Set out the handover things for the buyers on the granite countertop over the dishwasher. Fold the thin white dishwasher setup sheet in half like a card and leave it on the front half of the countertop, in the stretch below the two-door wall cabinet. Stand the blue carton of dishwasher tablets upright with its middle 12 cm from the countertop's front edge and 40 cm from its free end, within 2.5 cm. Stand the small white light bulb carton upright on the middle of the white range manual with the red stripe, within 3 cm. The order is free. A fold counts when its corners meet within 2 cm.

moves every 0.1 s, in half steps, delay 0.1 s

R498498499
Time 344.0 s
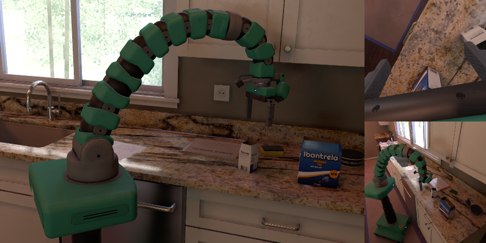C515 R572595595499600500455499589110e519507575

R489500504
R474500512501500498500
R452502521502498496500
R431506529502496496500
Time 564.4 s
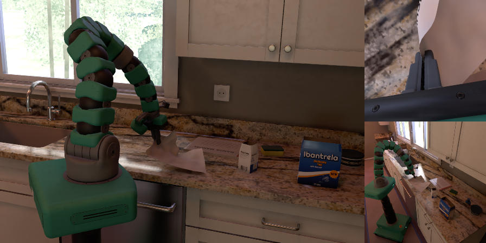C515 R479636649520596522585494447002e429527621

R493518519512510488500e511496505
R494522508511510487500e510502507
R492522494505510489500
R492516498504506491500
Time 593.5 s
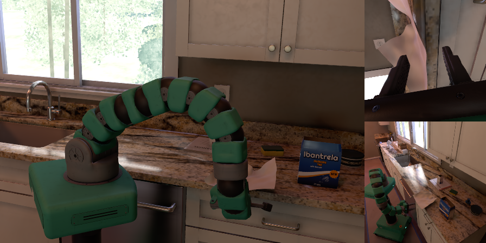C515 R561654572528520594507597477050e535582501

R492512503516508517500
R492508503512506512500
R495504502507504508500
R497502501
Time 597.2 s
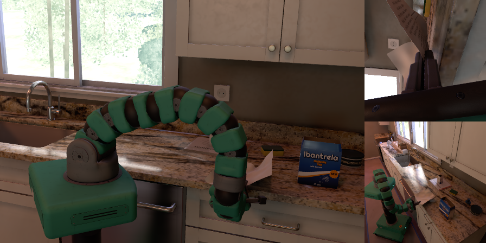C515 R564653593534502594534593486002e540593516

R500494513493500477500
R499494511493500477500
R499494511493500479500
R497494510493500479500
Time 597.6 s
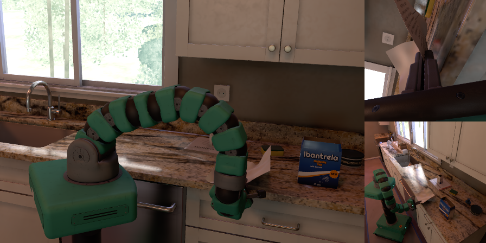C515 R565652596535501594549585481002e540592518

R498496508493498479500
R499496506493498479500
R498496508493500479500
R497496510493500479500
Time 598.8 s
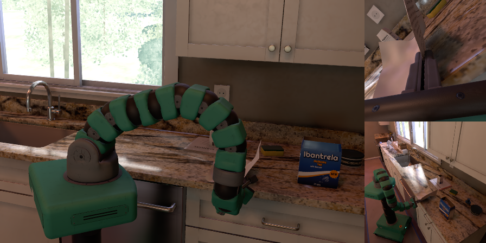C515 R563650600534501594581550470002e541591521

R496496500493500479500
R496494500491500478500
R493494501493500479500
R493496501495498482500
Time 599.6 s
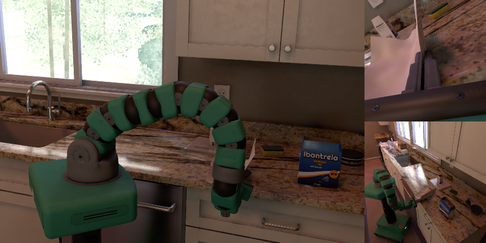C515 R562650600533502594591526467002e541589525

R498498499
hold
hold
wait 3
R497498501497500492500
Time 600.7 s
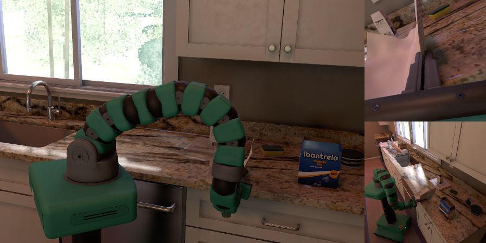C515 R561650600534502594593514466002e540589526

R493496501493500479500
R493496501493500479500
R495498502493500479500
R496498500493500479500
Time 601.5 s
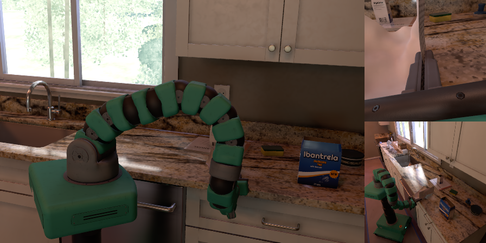C515 R558650601534502594592480467002e540589527

R495498502493498479500
R495498502493498479500
R495498502493500479500
R495500502495500482500
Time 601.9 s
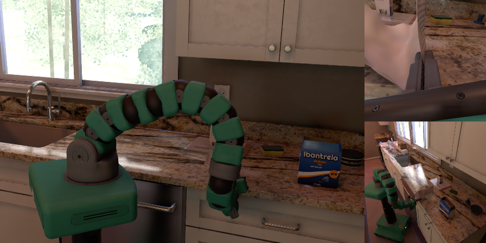C515 R557650601534502594588464469002e539589528

R497500501495500487500
R498498499497500492500
hold
R500498500
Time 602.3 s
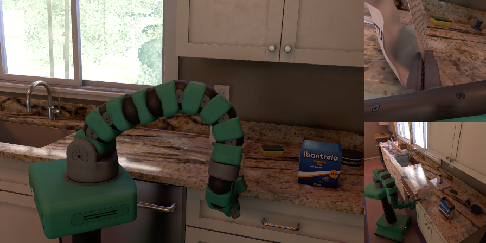C515 R557650601534502594586458470002e539590528

hold
hold
Re499498511
hold
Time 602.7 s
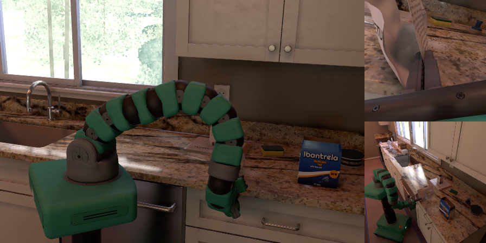C515 R557650601534502594586458470002e539590529

hold
hold
hold
hold
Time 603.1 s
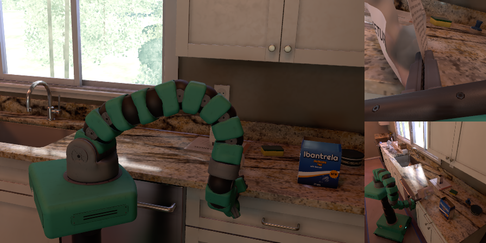C515 R557650601534502594586458470002e539590530

hold
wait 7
R500490500502500505500
R503482499504500511500
R503478499505500513500
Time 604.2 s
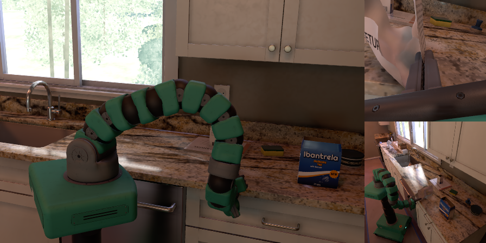C515 R557649601534502594587462469002e539588530

R503476499506500516500
R504478506507500517500
R507484512507500517500
R511490523506500516500
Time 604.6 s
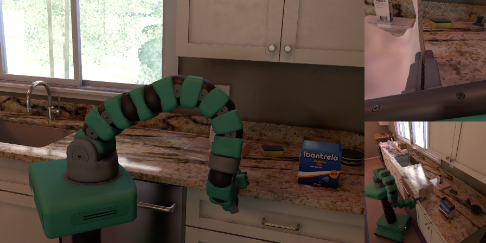C515 R558645603534502594591475468002e539584530

R515496529506500516500
R513508528505500513500
R510518520504502511500
R504524511
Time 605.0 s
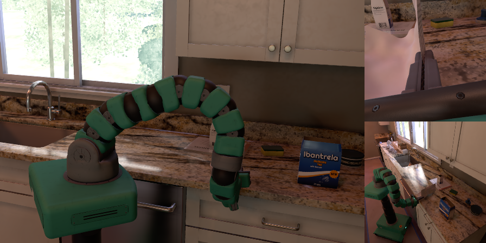C515 R561647608534502594593485467002e541586535

R500526504501500503500
R498516499
hold
hold
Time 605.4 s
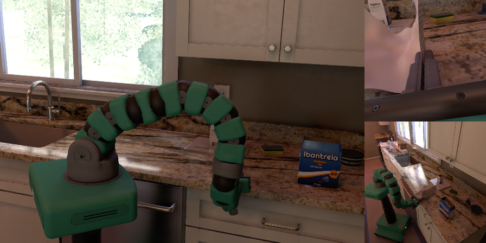C515 R561651609534502594593486467002e542590535

hold
hold
hold
hold
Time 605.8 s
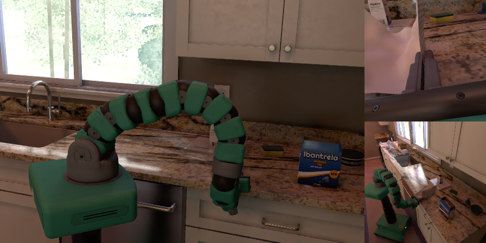C515 R561651609534502594593486467002e542590535

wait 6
R498498499498500495500
R497498501496500489500
R495498502495500487500
R495498502494500484500
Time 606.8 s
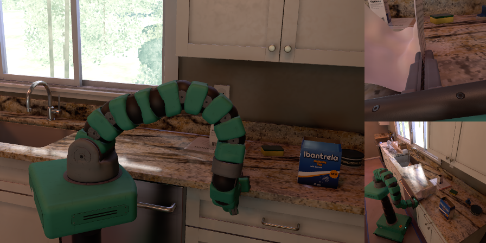C515 R561651609534502594592479467002e542590535

R496498500493500481500
R495500502492500480500
R495500502492500480500
R495498502493500481500e498502513
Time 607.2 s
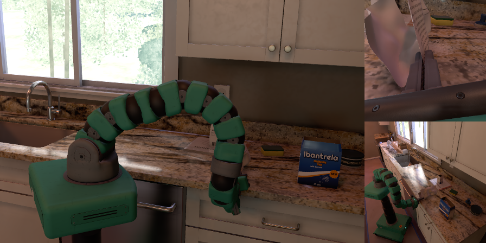C515 R560651609534502594588464469002e541590536

R496498500493500481500
R495500502494500480500
R496502500494500480500
R495500502493500481500
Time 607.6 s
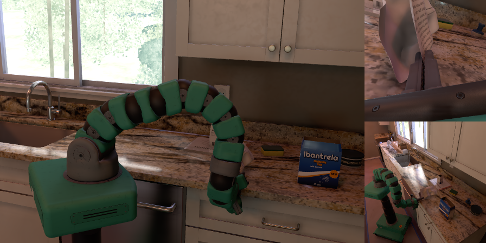C515 R559652609534502594582451471002e541591538

R495498502494500486500
R497500501496500489500
R498500499
R498498499499500497500
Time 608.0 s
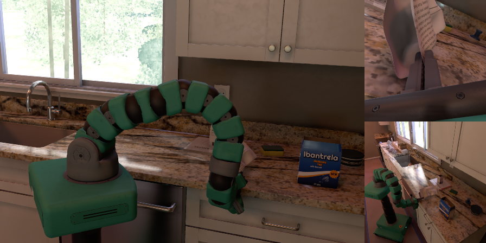C515 R559652610534502594578443473002e541591538

hold
hold
hold
hold
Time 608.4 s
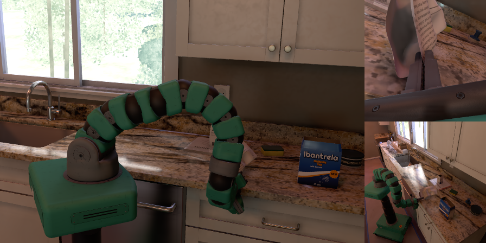C515 R558652610534502594578443473002e541591538

R498498499498500495500
R497498501496500489500
R497500501494500486500
R496500503493500483500
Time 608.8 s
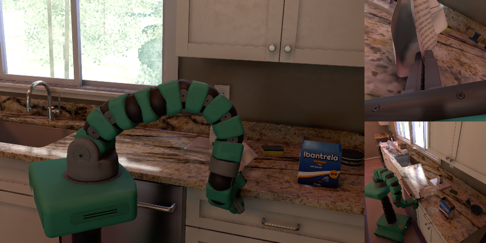C515 R558652610534503594574437475002e541591539

R496500500492500480500
R496500500492500480500
R496500500492498480500
R496500503492498480500
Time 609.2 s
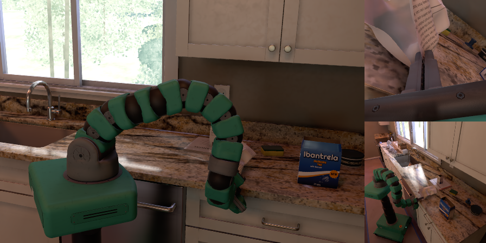C515 R557652610534503594565427479002e540591540

R496500503492500480500
R495500502493500481500e496500513
R496500500493500481500
R497498501493500481500
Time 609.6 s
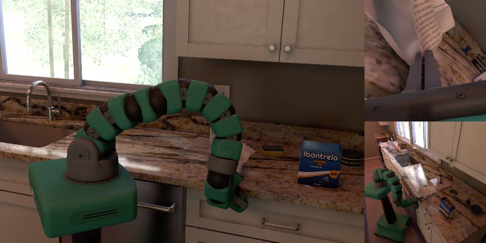C515 R557653610534504594553417484002e540591542

R497498501494500484500
R498498499496500489500
R498498499498500495500
hold
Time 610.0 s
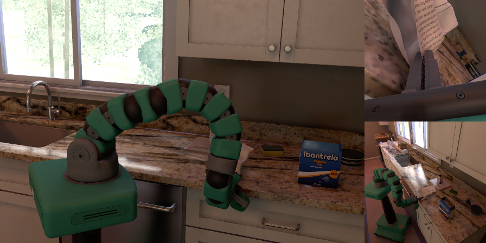C515 R556653610534504594546412487002e539591543

hold
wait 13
R501494498500500504500
R503492499502500510500
R500490500506500512500
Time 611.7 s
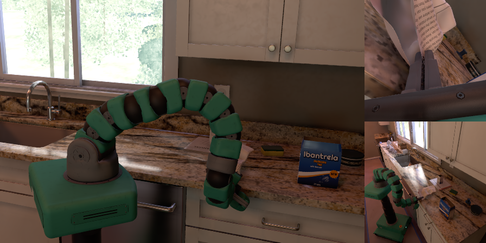C515 R557652610534504594549414486002e539590543

R500490500505500513500
R501490498505500513500
R501490498505500513500
R501492498505500513500
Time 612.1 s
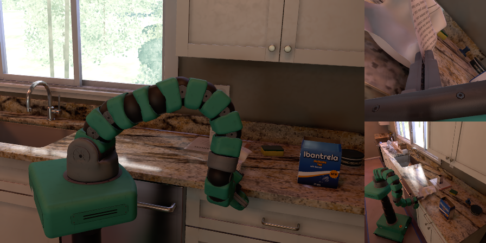C515 R557651610534504594557420483002e540588541

R500492500504500511500
R500496500501500507500
R498498499501500503500
hold
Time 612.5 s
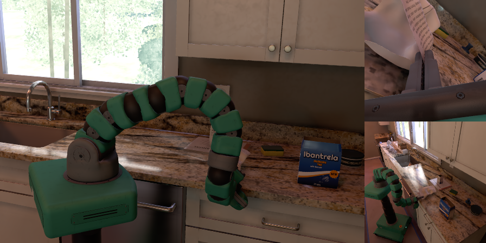C515 R557650610534504594561423481002e540587541

hold
R499498502500500500518
hold
hold
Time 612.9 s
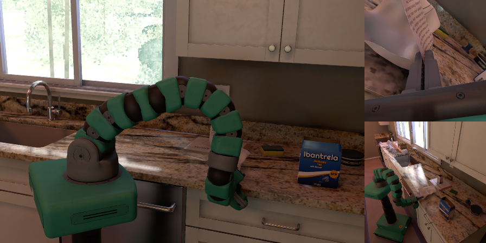C515 R557650610534504594561423481019e540588541

hold
hold
hold
hold
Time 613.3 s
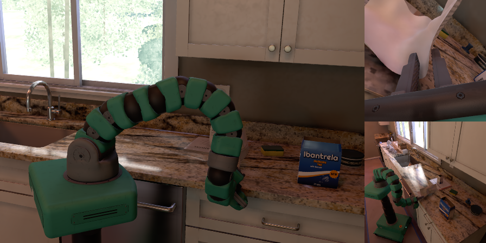C515 R557650610534504594561423481020e540588541

hold
hold
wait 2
R501496498502500505530
R504496497504500511500
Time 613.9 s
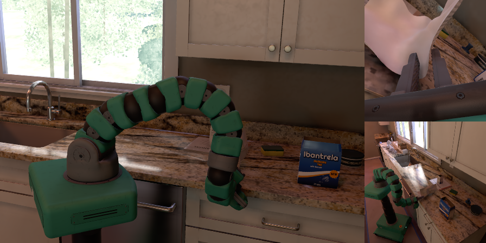C515 R557650610534504594561423481020e540588541

R504496495506500516500
R506496496507500519500
R506496496506502520500
R509496495507502521500
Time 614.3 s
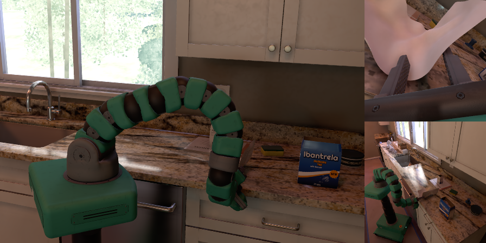C515 R558650610534504594571433478050e540587539

R509496495508500520500
R506496496507500519500
R506494496507502519500
R507494495507502521500
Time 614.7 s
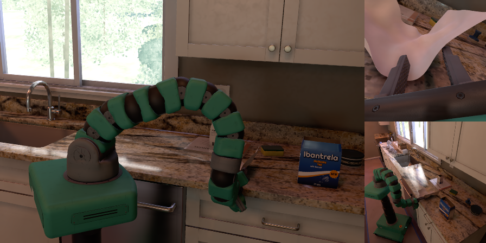C515 R560650609534504594580446474050e541587537

R506496496507500521500
R504498495507500519500
R501498489507500519500
R497498483507500519500
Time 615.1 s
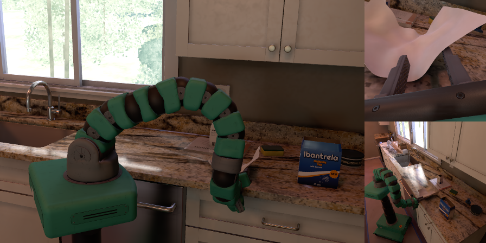C515 R562649608534504594587460470050e541587535

R494498480505500518500
R492498476505502518500
R490498475506502516500
R491498473506500516500
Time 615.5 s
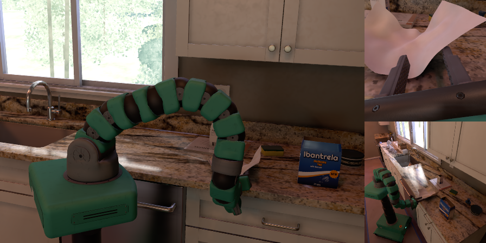C515 R560649603534504594591474468050e540587529

R491500473504500515500
R490498475504500515500e495500482
R490498475506500516500
R492498476506500516500
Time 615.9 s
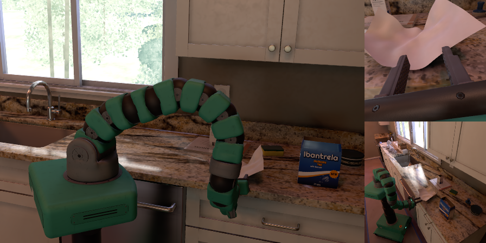C515 R558649598534505594593486467050e539587524

R493500479505500513500
R493500483504500511500
R496498489
R497496496
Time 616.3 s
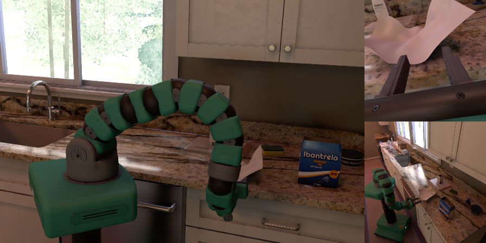C515 R557650593534505594594496466050e538587520

hold
hold
hold
R488504506502498501540
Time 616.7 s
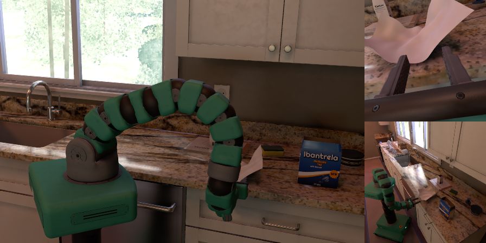C515 R557650593534505594594496466050e538587520

R476512513503496499540
R472518522504496497540
R475516530505496498537
R486512538504496500500
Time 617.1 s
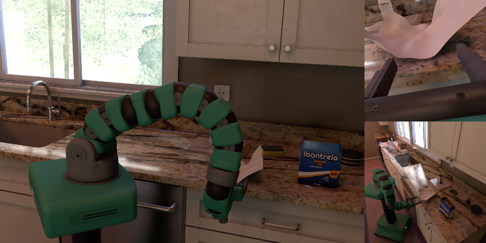C515 R552653598531502595595496469110e538593523

R501506540
R507500541
R509498537
R510498534
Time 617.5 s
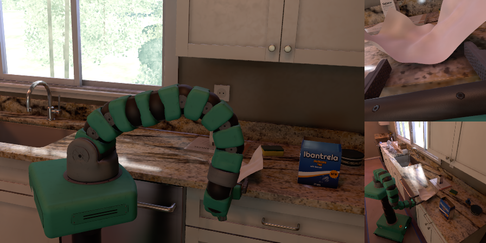C515 R553654607530501595595497470110e541595531

R510498534
R509498531e505500540
R507498528e503500535
R504496515
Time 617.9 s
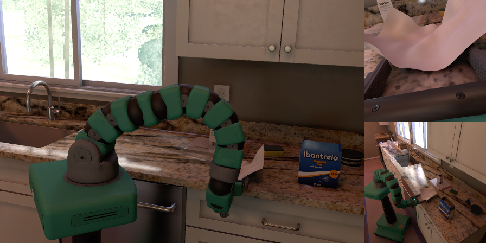C515 R555655614530501595595497470110e542595539

hold
hold
hold
hold
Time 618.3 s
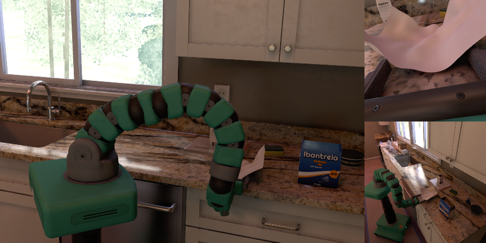C515 R555655614530501595595497470110e542595539

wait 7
R498490499501500498485
R500484500
R500488500500500500500
hold
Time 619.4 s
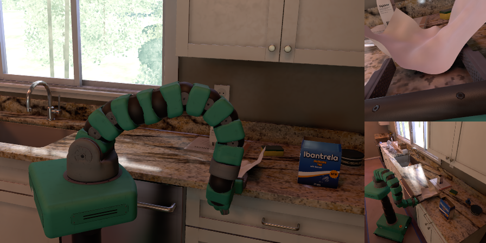C515 R555653614530501595595496470095e542593539

hold
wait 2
R498492499500500500490
R498486499500500500490
R500484500500500500490
